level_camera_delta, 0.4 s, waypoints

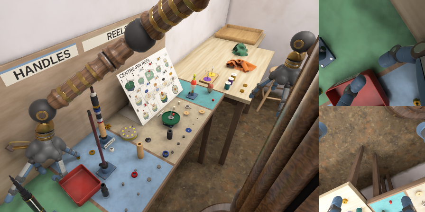R 559 579 761, 0 100 0, -95 0 31, 195, tips 0 -110 179, 109 0 179, 0 109 179, -109 0 179. L -430 704 430, -13 95 -29, -90 0 43, 39, tips 0 29 163, 146 0 157, 0 -29 163, -145 0 158. Base. Camera 764, 0 63 78, 100 0 0

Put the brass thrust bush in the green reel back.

R500500500500500500500 L499514498501502499499t500499500m500501500r500500500 B500500500
